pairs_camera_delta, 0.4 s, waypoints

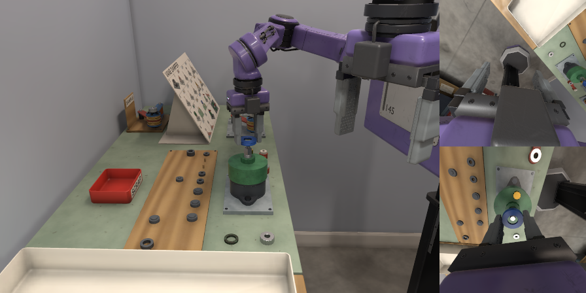R 71 -22 884, 3 91 41, 97 -12 20, 43. L 194 -12 427, 3 92 40, -51 -33 80, 94. Base. Camera 500, -3 -91 -41

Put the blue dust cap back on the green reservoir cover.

R: position x=+1 y=+39 z=+17 rotation rx=+0.0 ry=+0.0 rz=+0.0 grip=-9 | L: position x=+0 y=+0 z=+0 | base forward=+0 left=+0 turn_left=+0.0
